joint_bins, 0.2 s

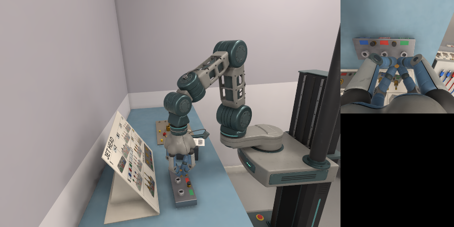R joints -6 -28 3 122 0 55 -17, 480 184 120, 0 0 -100, 63 77 0, 7, tips 0 -14 157, 12 0 158, 0 12 157, -13 0 157. Torso joints 593. Base. Camera 521 764 568, -3 -94 -35, -100 5 -6

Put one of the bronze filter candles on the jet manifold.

122 130 138 120 127 127 135 0 128 128 128 129 128 129 128 130 129 127 128 129 128 128 128 128
